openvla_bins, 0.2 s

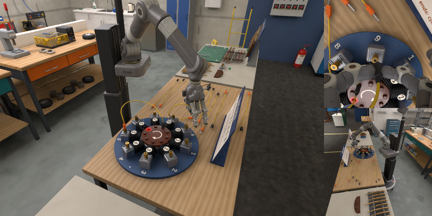R 167 27 1070, 1 83 55, 36 51 -78, 8, tips 0 -17 157, 30 96 176, 0 14 160, -30 95 176. Base. Camera 1644, 0 -83 -56

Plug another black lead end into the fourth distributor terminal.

115 109 110 126 139 140 0 128 128 128 128 128 128 128 128 128 128 128 128 128 128 128
